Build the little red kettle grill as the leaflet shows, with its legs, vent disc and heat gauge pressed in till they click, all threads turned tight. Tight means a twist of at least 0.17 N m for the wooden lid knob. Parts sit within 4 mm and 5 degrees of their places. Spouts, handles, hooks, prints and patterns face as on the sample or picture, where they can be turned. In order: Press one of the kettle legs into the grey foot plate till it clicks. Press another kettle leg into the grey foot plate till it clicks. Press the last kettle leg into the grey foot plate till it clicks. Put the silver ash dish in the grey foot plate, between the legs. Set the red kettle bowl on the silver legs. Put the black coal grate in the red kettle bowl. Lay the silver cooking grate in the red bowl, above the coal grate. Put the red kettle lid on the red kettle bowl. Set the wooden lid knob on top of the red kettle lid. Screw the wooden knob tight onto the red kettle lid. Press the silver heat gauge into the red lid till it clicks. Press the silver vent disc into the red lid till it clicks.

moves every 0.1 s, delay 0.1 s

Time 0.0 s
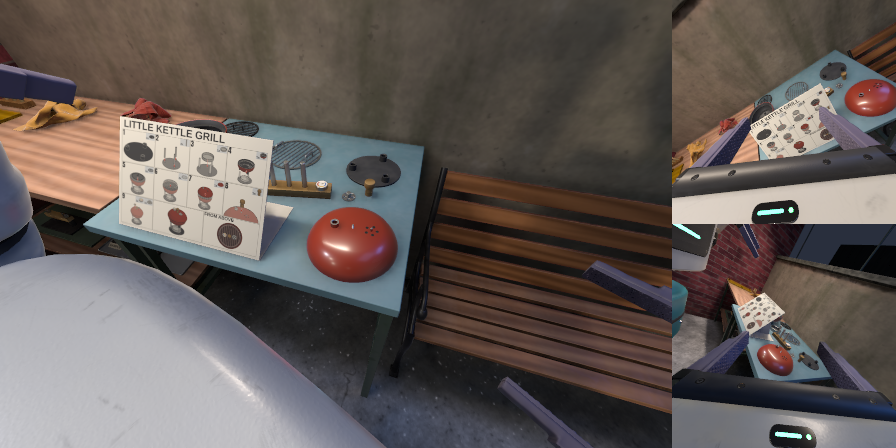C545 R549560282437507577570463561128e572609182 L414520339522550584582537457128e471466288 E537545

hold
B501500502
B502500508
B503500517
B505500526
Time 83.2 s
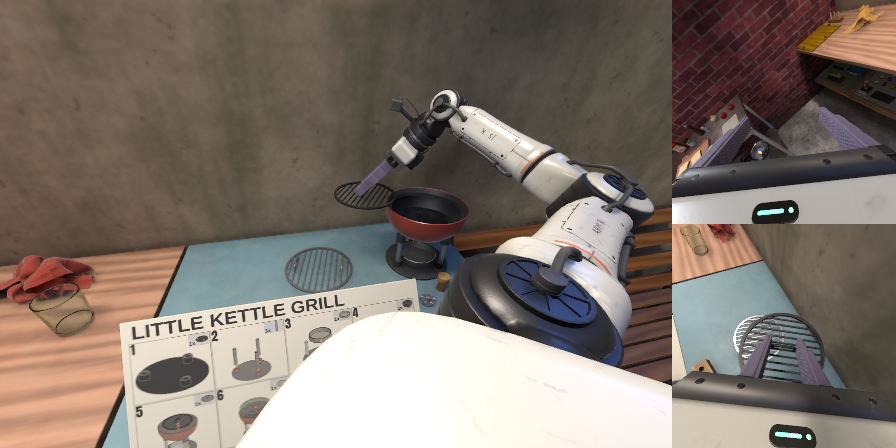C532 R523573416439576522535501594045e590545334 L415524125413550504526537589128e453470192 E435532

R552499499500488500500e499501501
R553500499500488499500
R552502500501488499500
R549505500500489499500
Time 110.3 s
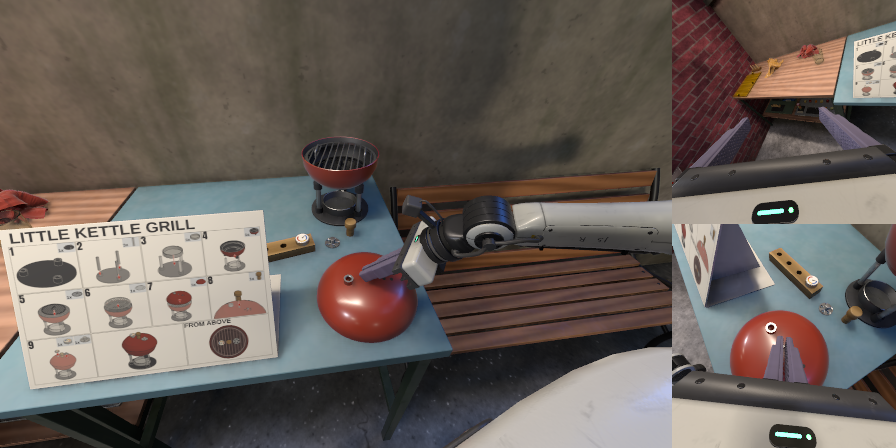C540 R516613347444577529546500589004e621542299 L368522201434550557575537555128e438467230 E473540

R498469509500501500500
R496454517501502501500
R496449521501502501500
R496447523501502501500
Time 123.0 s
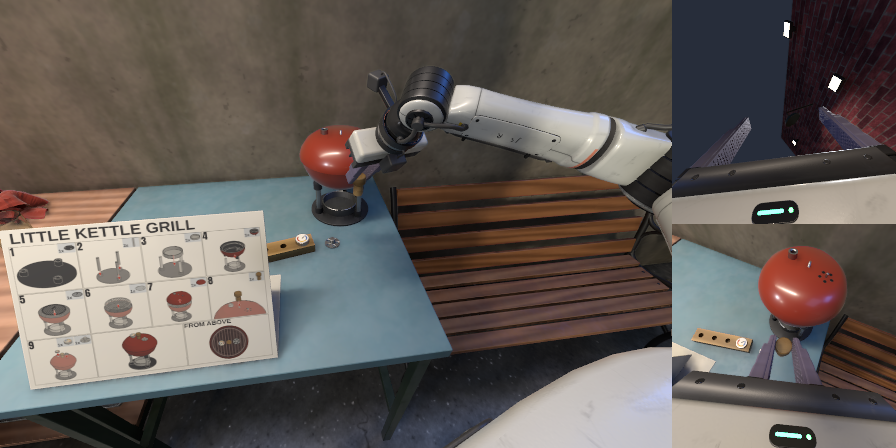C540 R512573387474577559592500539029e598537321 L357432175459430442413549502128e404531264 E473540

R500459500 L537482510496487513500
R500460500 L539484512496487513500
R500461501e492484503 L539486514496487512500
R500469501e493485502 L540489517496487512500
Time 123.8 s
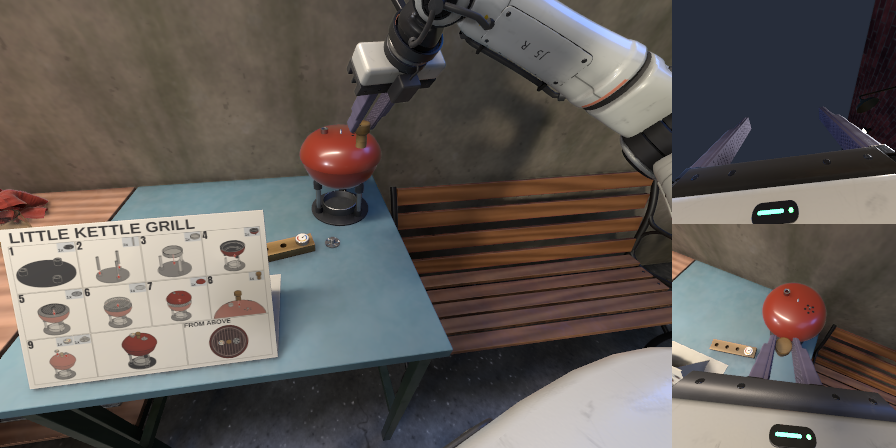C540 R512548387475577559592500539029e594527323 L393421189512417445409512461128e395545257 E473540

L541500526497486512500
L541503528497486512500e494508493
L541505530497486513500e495507494
L540507532497486513500
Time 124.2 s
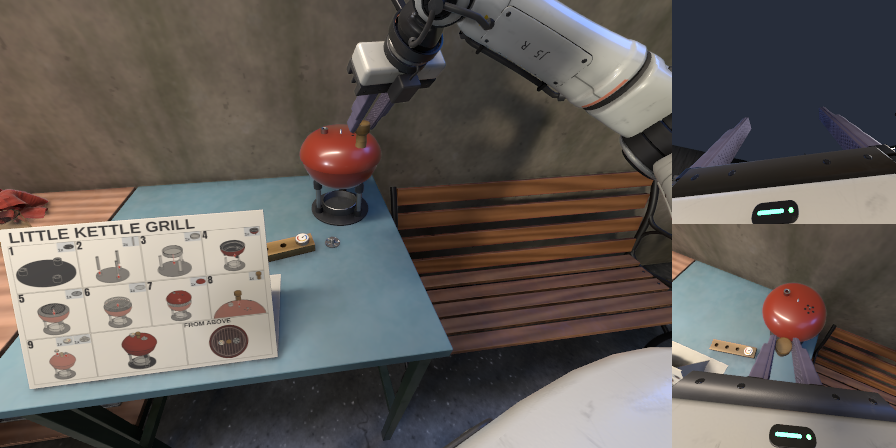C540 R512548387475577559592500539029e594527323 L411422202538420454419494442128e393548254 E473540

L538510533497487512500
L536512535497487512500
L536514537497486512500
L534517538497486513500
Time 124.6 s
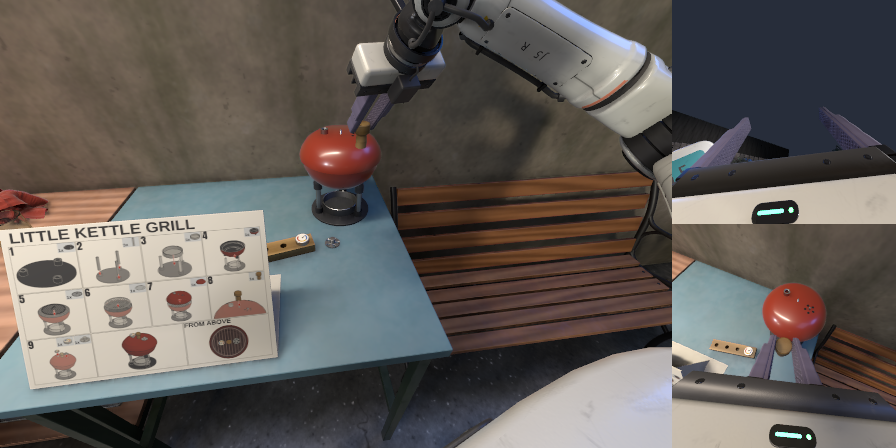C540 R512548387475577559592500539029e594528323 L426427215558426466432480429128e391550252 E473540

L532519539497486513500
L530521541497487513500
L529522542497487513500
L527525543497487513500
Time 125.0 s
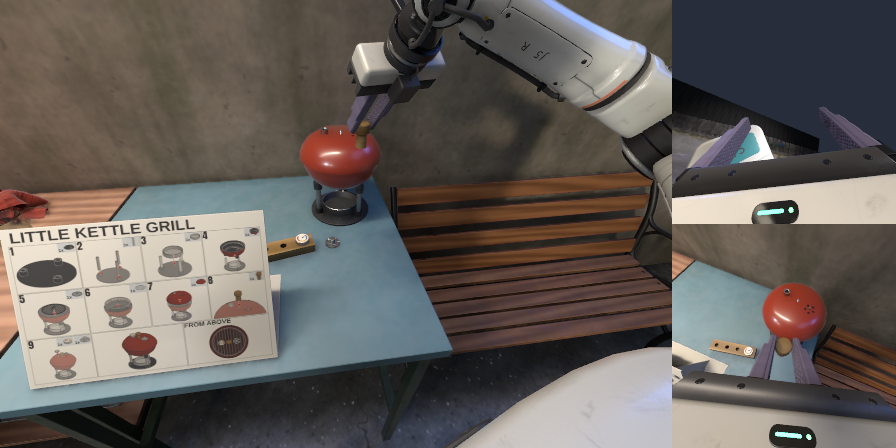C540 R512548387475577559592500539029e594528323 L441437236579440485456464418128e388552247 E473540

R500500500 L524527543497487513500
L521529543496487513500e495503492
L518531543496487513500
L516533544496487513500
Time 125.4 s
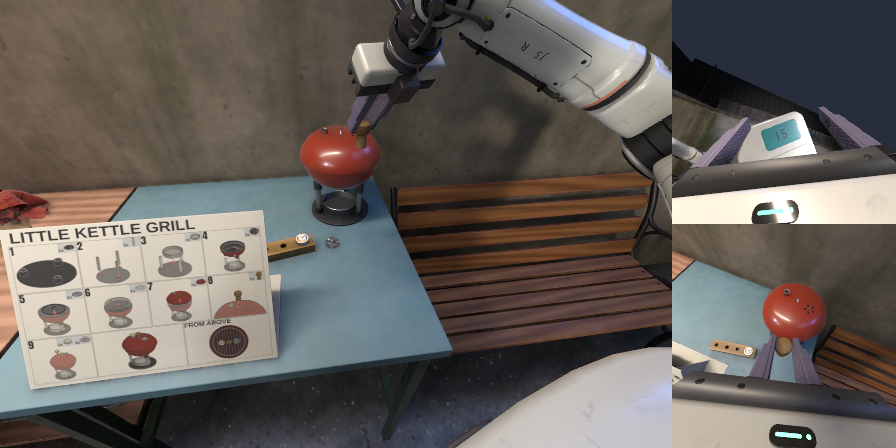C540 R512549387475576559592500539029e594528323 L451450255590456504481453414128e385554243 E473540

L514535544496487514460
L511536544496488514460
L509537543496488513460
L506539542496488514500
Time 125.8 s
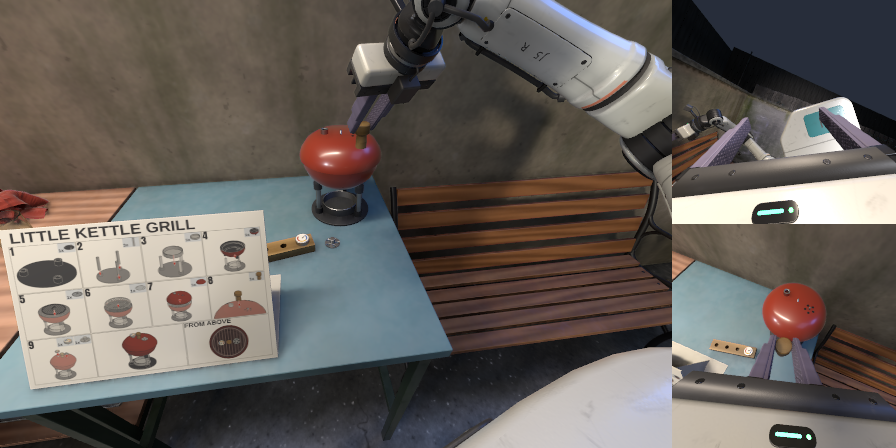C540 R512549387475577559592500539029e594528323 L456466275594476523507447416128e383554239 E473540

L502541541496488514500
L499541541496488514460
L497542540496488514460
L495542538496488514460
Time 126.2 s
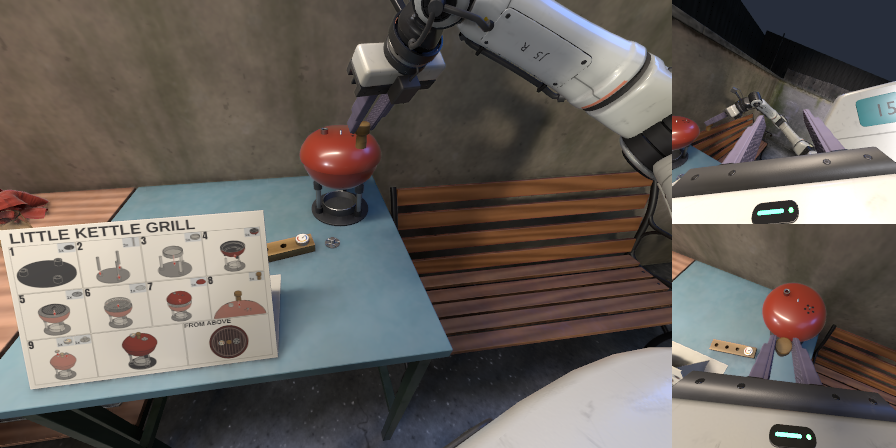C540 R512549387475577559592500539029e594528323 L457482291592495539530446421060e381553236 E473540

L493542537496488514480
L490542535496489514500
L487543534496489514500
L485542532496488515500
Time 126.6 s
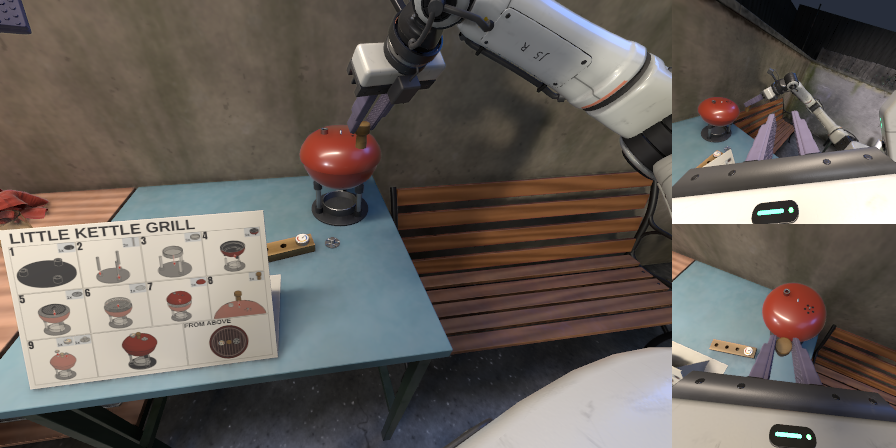C540 R512549387475577559592500539029e594528323 L452504309581520555557452433030e379552232 E473540

L483541531497488515500e499497499
L481541530497489514500
L480540529497489514500
L477537526497488515500
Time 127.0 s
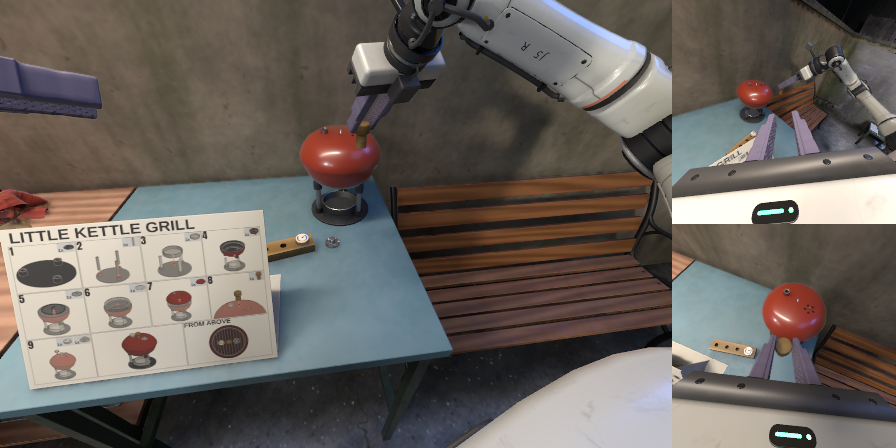C540 R512548387475577559592500539029e594528323 L444522322564539566577464447030e379551232 E473540

L476536524498488515500
L475535523499489515500
L474533523499490515500
L474529521499490515500
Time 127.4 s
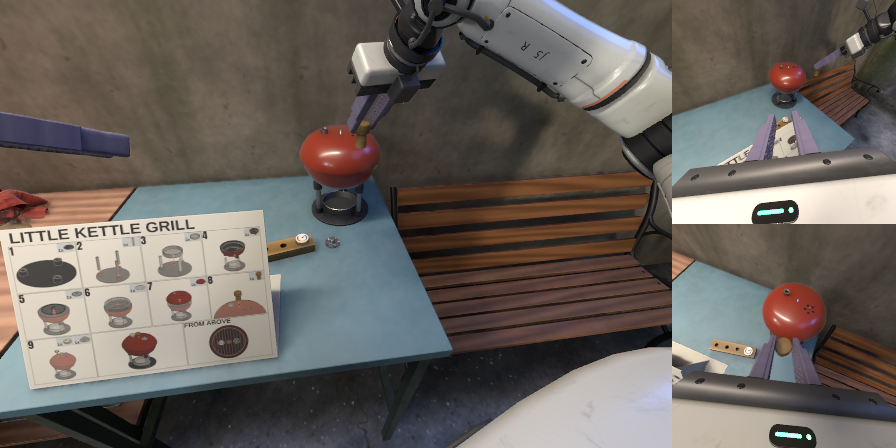C540 R512548387475576559592500539029e594528323 L434536332545551573589480460030e378550231 E473540

L475525518500490514500
L480519514500492511500
L486513510500494508500
L492507506500497505500
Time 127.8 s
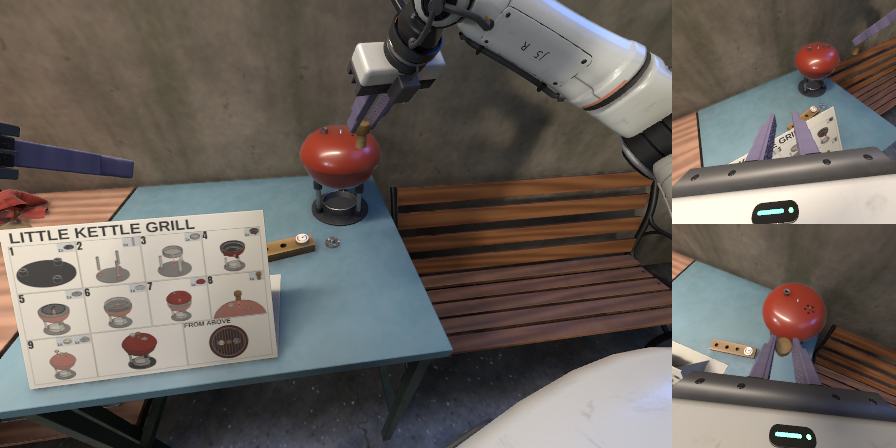C540 R512548387475577559592500539029e594528323 L424546339523559578596498473030e379550233 E473540

hold
hold
hold
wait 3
B504500500
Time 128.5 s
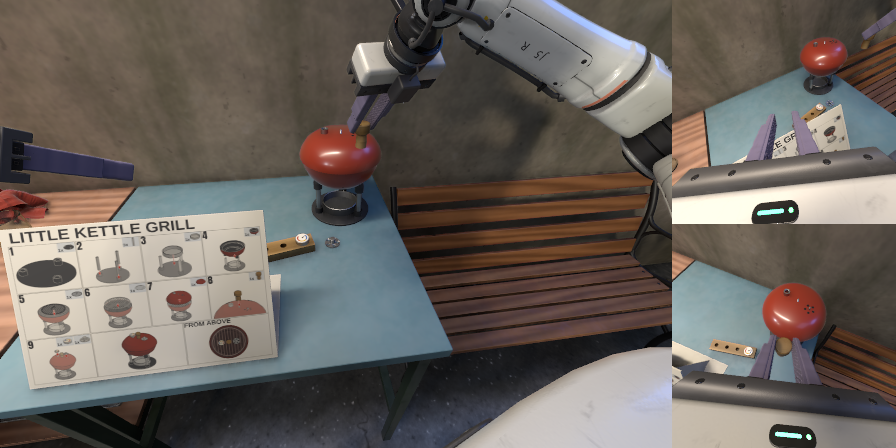C540 R512548387475577559592500539029e594528323 L423547340522559578596500473030e379550233 E473540

B514500500
B528500500
B541500500
B551500500
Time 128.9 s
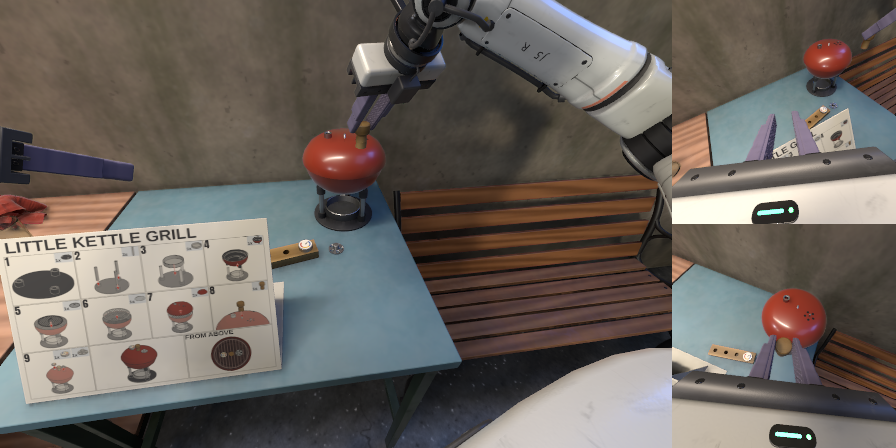C540 R512548387474576559592500539029e594528324 L423547340521559578596500473030e379550233 E473540

B557500500
B559500500
B556500500
B548500500
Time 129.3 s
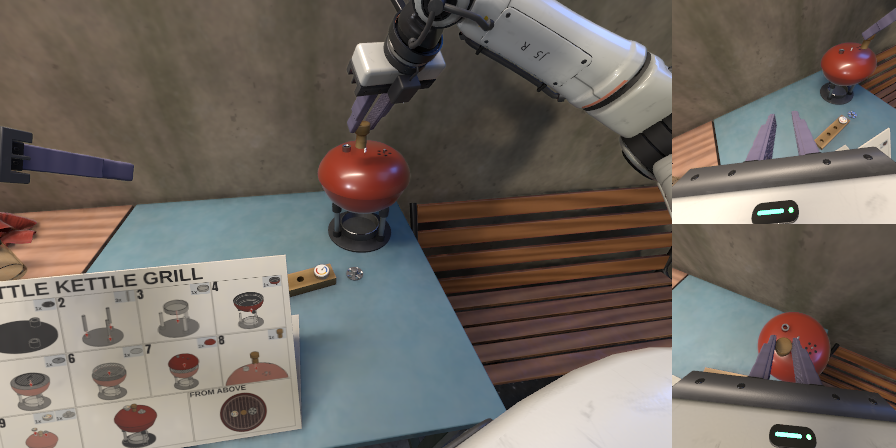C540 R512549387475577559592500539029e594527323 L423547340522559578596500473030e379549233 E473540

B537500500
B524500500
B510500500
hold
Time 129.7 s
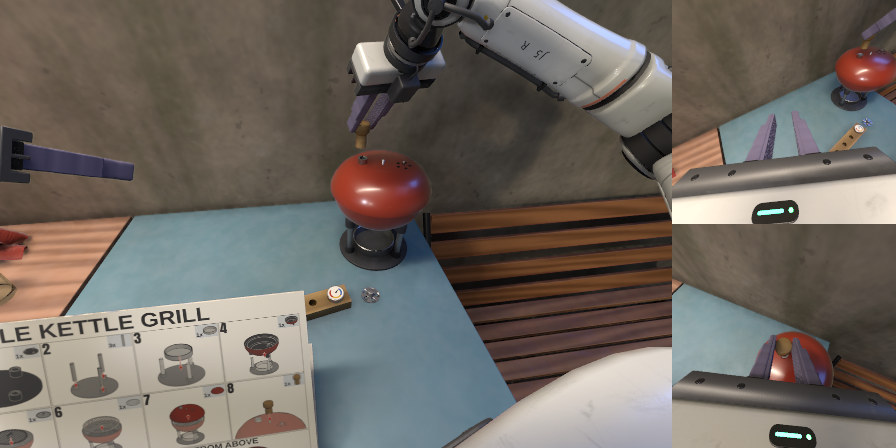C540 R512549387475577559592500539029e594527323 L423547340522559578596500473030e379549232 E473540

hold
R508502499500505500500 L515501502504499496470 B501500500
R516507501500509500500 L530504507508498492500
R522509500500512500500 L542506509511498491500
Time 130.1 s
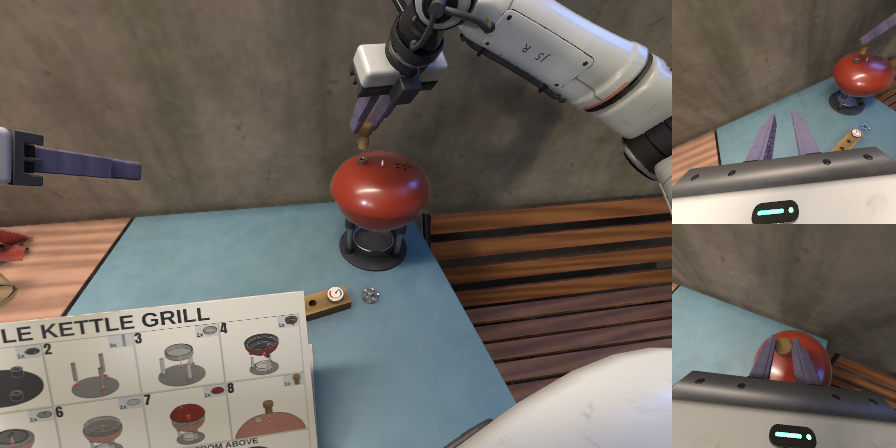C540 R516550387479576561594500533029e595528322 L430548341524553581597496475030e380553233 E473540

R525508498500514500500 L550505509513498490500
R522506498500512500500 L554505510513499490500
R515505500499509500500 L554506512512501492500
R507503500 L554506514510503495500
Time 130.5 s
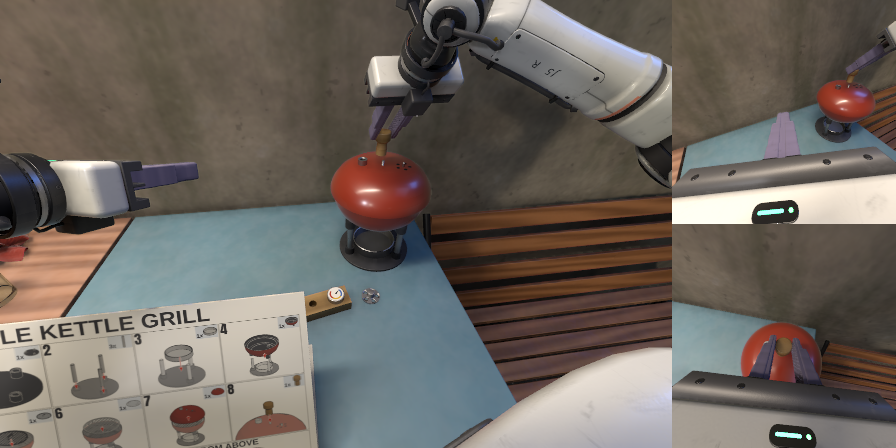C540 R525553387489577563599501516029e598529321 L453550346529533590596487474000e387566240 E473540

R502501500 L553506515507504497500
L552507516504505499500
L552508518502507502500e527502528
L551508520499510505500
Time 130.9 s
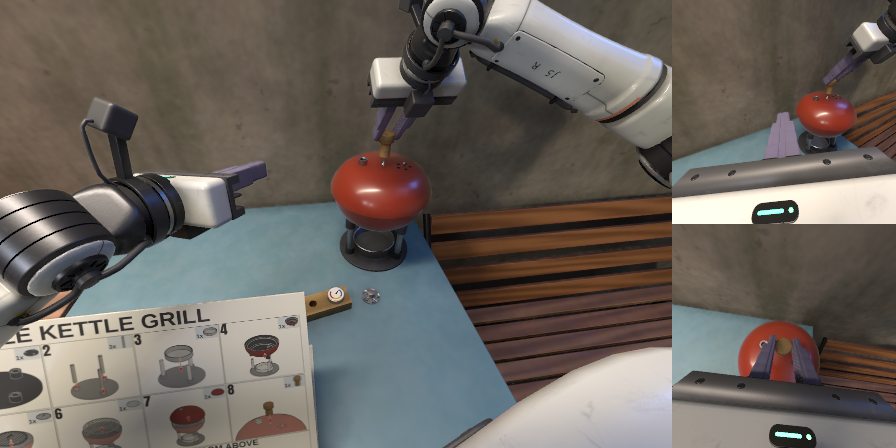C540 R525553387490577563599501515029e598529321 L473553352535526590594487467000e397572249 E473540

L550509521496512508500
L546509520494513509500
L540509519492513510500
L534508518491513510500
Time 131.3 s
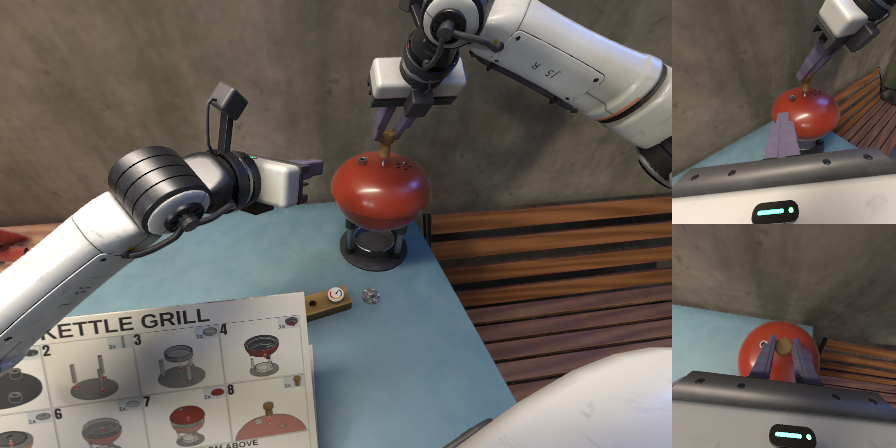C540 R525553387490577563599501515029e598529321 L497557362548539578586496449000e412561265 E473540

L530507517490513511500
L526506516490512511500
L523505514490511510500
L519503511491510508500
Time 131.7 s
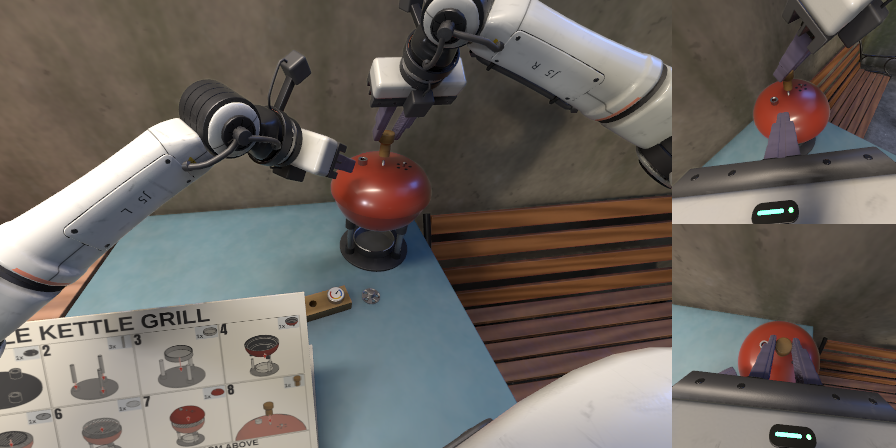C540 R525553387490577563599501515029e598529321 L509560370553558561576500434000e427547275 E473540

L514502508494507506500
L506502504497503503500
L501500501
hold
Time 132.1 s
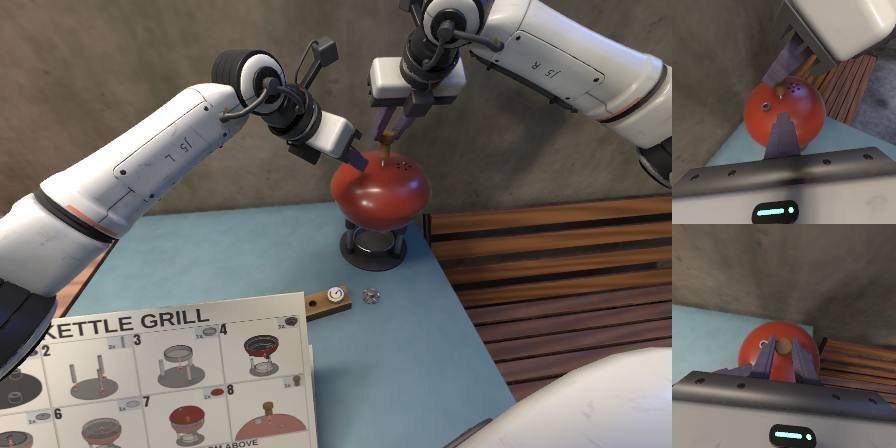C540 R525553387490577563599501515029e598529321 L513561372554565554571500429000e435542278 E473540

hold
hold
Re503492497
Re505484494
Re504483494
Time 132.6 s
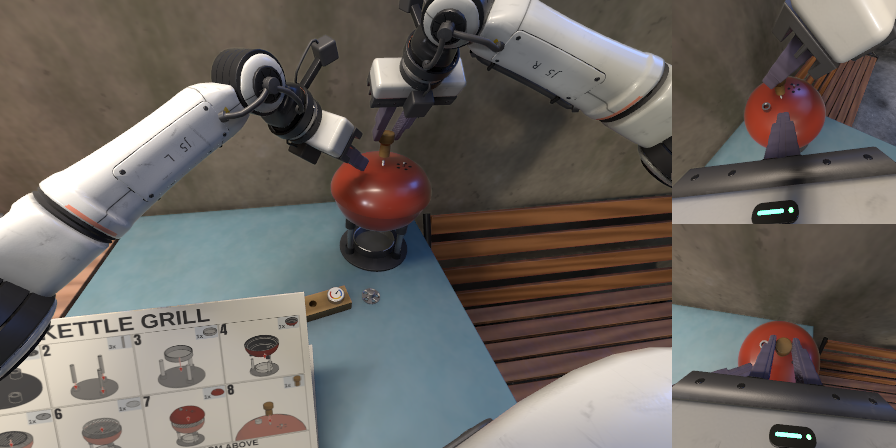C540 R525553387490577563599501515029e599526320 L513561372554565554571500430000e435542277 E473540

Re503484494
Re503483493
Re502483493
Re501482493
